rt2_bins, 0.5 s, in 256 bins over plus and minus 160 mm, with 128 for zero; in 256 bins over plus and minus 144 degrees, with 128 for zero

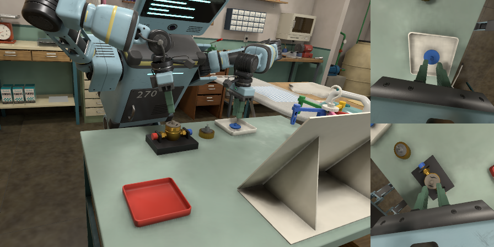R 431 -120 135, 13 22 -97, 87 -50 0, 22. L 406 216 65, 0 0 -100, -98 22 0, 22. Base. Camera 1120 -550 411, -76 54 -37, 55 83 10

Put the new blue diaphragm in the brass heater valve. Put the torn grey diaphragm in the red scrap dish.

0 131 134 111 128 128 128 204 129 128 112 128 128 128 205 128 128 128
